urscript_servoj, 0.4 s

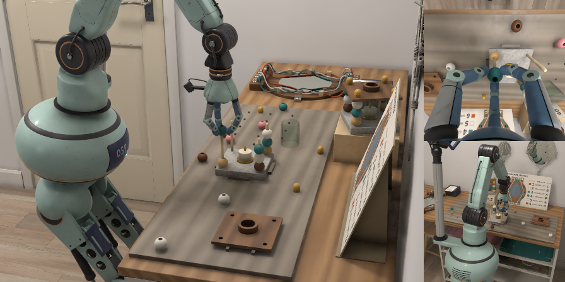R joints 8 16 119 2 37 -69, 391 -57 929, -1 0 -100, 51 86 0, 22, tips 0 -19 145, 17 10 146, -16 10 145. Torso joints 268. Base. Camera 832 -1617 1640, -26 87 -42, 96 27 -3
servoj([0.1410, 0.2858, 2.0839, 0.0347, 0.6378, -1.2053])
rq_move(215)
set_thumb([0.000, -0.019, 0.145])
set_index([0.017, 0.010, 0.146])
set_middle([-0.016, 0.010, 0.145])
set_torso([0.268])
set_base([0.000, 0.000, 0.0000])

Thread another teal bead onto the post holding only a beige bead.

servoj([0.1391, 0.3738, 2.1018, 0.0401, 0.5295, -1.2100])
rq_move(241)
set_thumb([0.000, -0.009, 0.141])
set_index([0.002, 0.002, 0.138])
set_middle([-0.001, 0.004, 0.138])
